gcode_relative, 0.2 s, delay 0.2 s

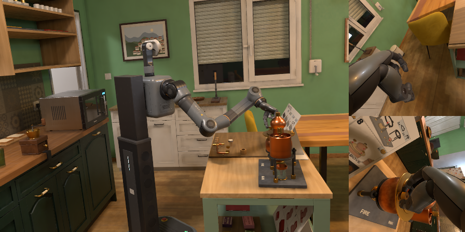R 383 -648 1007, -47 -24 -85, 45 -89 0, 20, tips 17 25 124, 25 61 125, 6 62 124, -14 43 56. L 521 351 1056, 0 0 -100, -100 9 0, 17, tips 17 -23 108, 26 -69 109, 6 -44 75, -13 -40 67. Base. Camera -1165 -1654 1464, 63 75 -20, 75 -65 -8

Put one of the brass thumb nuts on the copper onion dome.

T1 G91 G1 X-0.6 Y1.2 Z0.2 A0.2 B0.3 C2.1 S26.5
T1 M100 (thumb) 0.2 -3.1 -0.4
T1 M100 (index) 0.0 4.2 0.2
T1 M100 (middle) 0.0 3.9 0.1
